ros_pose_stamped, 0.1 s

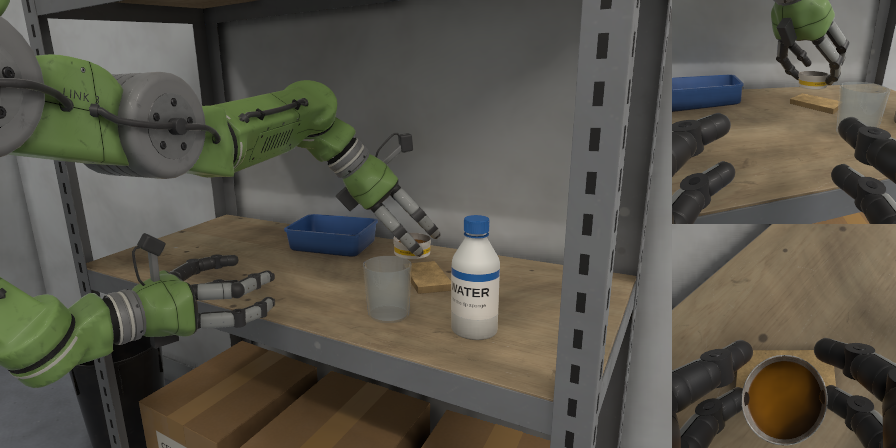R 639 -274 79, 42 -48 -77, -75 -66 0, 40, tips 18 -28 146, 18 28 146, -18 33 147, -18 -33 147. L 390 -141 66, 96 -26 -5, -26 -96 0, 70, tips 18 43 146, 18 -43 147, -18 -42 146, -18 42 146. Camera -91 -628 338, 79 55 -28, 56 -83 -5
right_pose: {position: {x: 0.6389, y: -0.2744, z: 0.0795}, orientation: {x: 0.857, y: -0.388, z: 0.309, w: 0.141}}
right_gripper: {position: 0.0396}
right_thumb: {thumb_x: 0.0184, thumb_y: -0.0277, thumb_z: 0.1464}
right_index: {index_x: 0.0184, index_y: 0.0279, index_z: 0.1465}
right_middle: {middle_x: -0.0184, middle_y: 0.0329, middle_z: 0.1471}
right_ring: {ring_x: -0.0184, ring_y: -0.0332, ring_z: 0.1471}
left_pose: {position: {x: 0.3895, y: -0.1413, z: 0.0657}, orientation: {x: 0.718, y: -0.097, z: 0.684, w: 0.092}}
left_gripper: {position: 0.0705}
left_thumb: {thumb_x: 0.0181, thumb_y: 0.0430, thumb_z: 0.1464}
left_index: {index_x: 0.0184, index_y: -0.0434, index_z: 0.1469}
left_middle: {middle_x: -0.0184, middle_y: -0.0423, middle_z: 0.1465}
left_ring: {ring_x: -0.0184, ring_y: 0.0423, ring_z: 0.1465}

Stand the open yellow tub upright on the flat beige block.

right_pose: {position: {x: 0.6540, y: -0.2909, z: 0.0551}, orientation: {x: 0.869, y: -0.358, z: 0.316, w: 0.126}}
right_gripper: {position: 0.0400}
right_thumb: {thumb_x: 0.0184, thumb_y: -0.0279, thumb_z: 0.1462}
right_index: {index_x: 0.0184, index_y: 0.0276, index_z: 0.1463}
right_middle: {middle_x: -0.0184, middle_y: -0.0066, middle_z: 0.1316}
right_ring: {ring_x: -0.0184, ring_y: 0.0073, ring_z: 0.1311}
left_pose: {position: {x: 0.3897, y: -0.1414, z: 0.0656}, orientation: {x: 0.718, y: -0.097, z: 0.684, w: 0.092}}
left_gripper: {position: 0.0700}
left_index: {index_x: 0.0184, index_y: -0.0438, index_z: 0.1469}
left_middle: {middle_x: -0.0184, middle_y: -0.0427, middle_z: 0.1465}
left_ring: {ring_x: -0.0184, ring_y: 0.0427, ring_z: 0.1463}
